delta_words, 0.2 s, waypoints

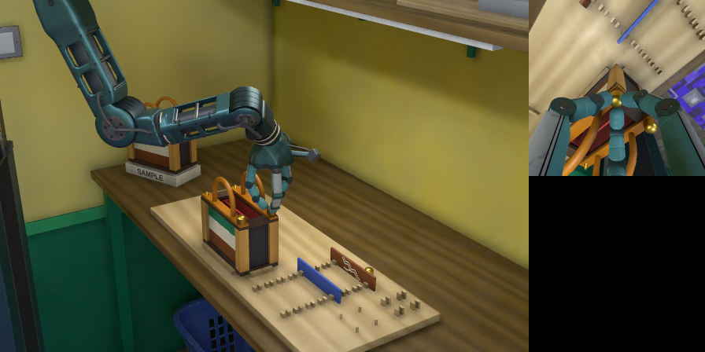R 10 640 1349, -1 100 0, -71 -1 -70, 13, tips 0 -15 152, 13 7 152, -13 7 152. Base. Camera 813, 0 39 92, 100 1 0

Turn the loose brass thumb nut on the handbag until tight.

R up 2 cw 13 open 1t500500500i500501501m500500500 B500500500
